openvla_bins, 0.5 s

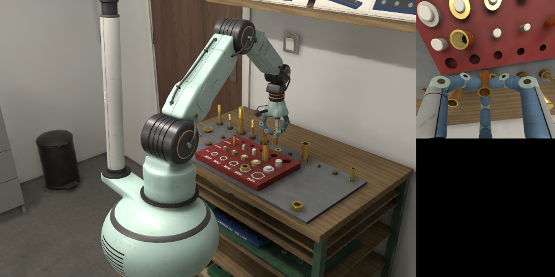R 261 -13 1722, 4 90 44, -2 -44 90, 16, tips 0 -17 132, 13 7 132, -14 8 132. Base. Camera 1681, -3 -90 -44

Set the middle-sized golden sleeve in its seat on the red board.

69 133 111 128 128 128 1 128 130 127 127 127 127 130 127 127 128 128 128
